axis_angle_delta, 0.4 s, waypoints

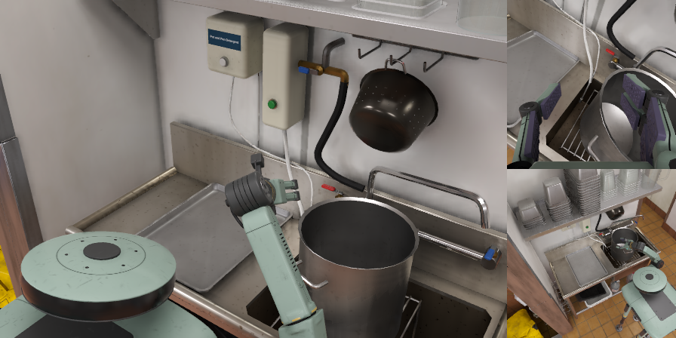R 593 -51 357, 81 25 -53, 45 -85 28, 80. Camera -293 -601 1035, 71 49 -51, 57 -82 0

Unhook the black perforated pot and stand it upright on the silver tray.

position: 5.5 -6.3 9.1; rotation: 0.34 -0.88 -0.34 28.0
